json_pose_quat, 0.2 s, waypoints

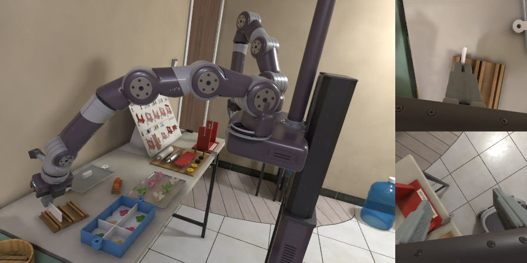R 208 -416 231, -16 -42 -89, -94 35 0, 94. L 582 446 69, 42 -10 -90, -26 -97 -1, 2. Base. Camera -31 905 575, 31 -89 -32, -92 -37 13
{"right": {"position": [0.208, -0.416, 0.231], "rotation": [0.192, 0.557, -0.798, 0.131], "gripper": 0.094}, "left": {"position": [0.582, 0.446, 0.069], "rotation": [0.024, 0.967, -0.128, 0.220], "gripper": 0.002}, "base": [0.000, 0.000, 0.000]}

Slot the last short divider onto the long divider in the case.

{"right": {"position": [0.207, -0.416, 0.232], "rotation": [0.191, 0.557, -0.798, 0.131]}, "left": {"position": [0.556, 0.430, 0.091], "rotation": [0.019, 0.970, -0.106, 0.220], "gripper": 0.000}}
